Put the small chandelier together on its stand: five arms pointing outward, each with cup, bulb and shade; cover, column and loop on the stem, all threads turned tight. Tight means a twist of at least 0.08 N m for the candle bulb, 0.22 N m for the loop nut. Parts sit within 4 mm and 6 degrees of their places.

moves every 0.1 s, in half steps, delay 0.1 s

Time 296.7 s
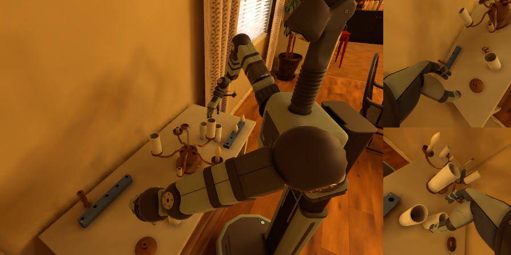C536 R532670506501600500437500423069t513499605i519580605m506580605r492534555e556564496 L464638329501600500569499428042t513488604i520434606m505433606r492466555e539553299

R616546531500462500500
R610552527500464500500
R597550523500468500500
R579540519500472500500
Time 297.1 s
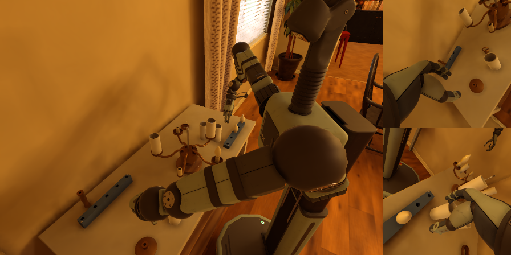C536 R556680512500600500460500408069t513499605i519580605m506580605r492534555e558575504 L464638329501600500570499428042t513488604i520434606m505433606r492466555e539553300

R555526514502480499500
R532516506503490500500
R517508502501496502500
R508502501500498500500
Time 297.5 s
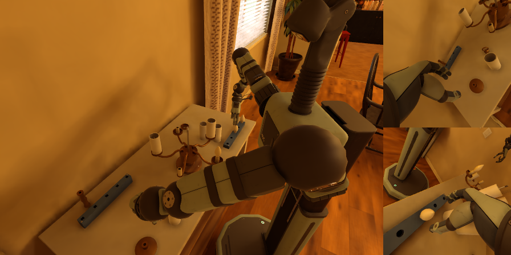C536 R566686515500600500472500404069t513499605i519580605m506580605r492534555e560583507 L464638329501600500569499428042t513488604i520434606m505433606r492466555e539553300

R504500499
hold
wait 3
R503506498t500503500i501497500m500497500
R503518498t500506500i501493500m500493500
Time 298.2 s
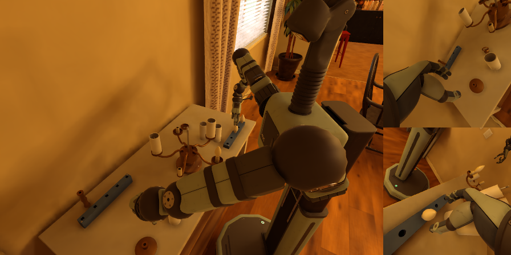C536 R566686515500600500473500404069t513499605i519580605m506580605r492534555e561584508 L464638329501600500569499428042t513488604i520434606m505433606r492466555e539553300

R503536498t500509500i500490500m500490500
R503548498t499504500i500495500m500495500
R503554498t499503500i500496500m500496500
R503552498t500501500i500499500m500499500
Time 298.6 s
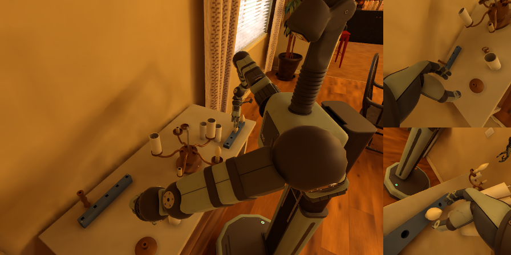C536 R567693515500600500473500404053t513506605i520572605m505572605r492534555e562589510 L464638329501600500569499428042t513488604i520434606m505433606r492466555e539553300

R502536499t501509500i500495500m500495500r500500499
R502520499t500501500i500499500m500499500r500499500
R500508497t500503500i500498500m500498500r500499500
R502502496t500498500i500501500m500501500r500500501
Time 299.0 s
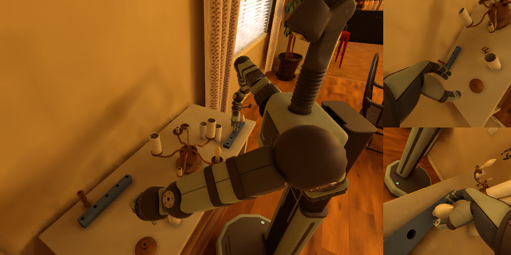C536 R567702515500600500473500404045t513511605i520568605m505568605r492534555e565595511 L464638329501600500569499428042t513488604i520434606m505433606r492466555e539553300

hold
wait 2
Rt500503500i500496500m500496500
Rt500507500i500493500m500493500
Rt500510500i500490500m500490500
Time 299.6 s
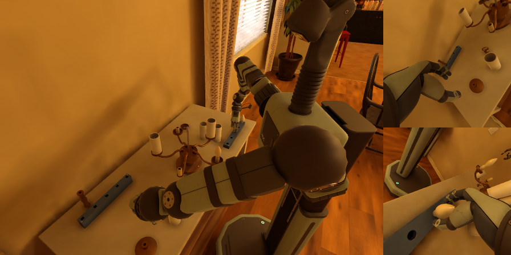C536 R567702515500600500473500404046t513510605i520568605m505568605r492534556e565595512 L464638329501600500570499428042t513488604i520434606m505433606r492466555e539553300

Rt500511500i500489500m500489500
Rt500503499i500498499m500498499r500500499
Rt500508498i499496499m500496499r500500498
Rt501514496i499494498m500494497r500500497
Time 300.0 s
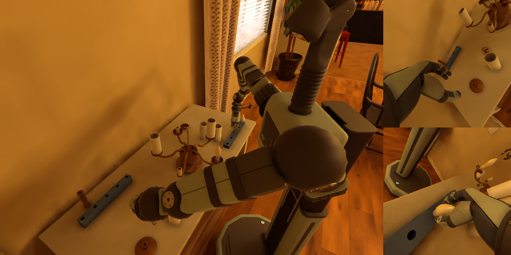C536 R567702515500600500473500404028t513518605i520558605m505559606r492534556e565595512 L464638329501600500569499428042t513488604i520434606m505433606r492466555e539553300

Rt501515497i499493499m499492498
R502492499t501514497i499493499r500500498
R502482499i499493499m500492498r500500498
R500468497500498500500r500500498
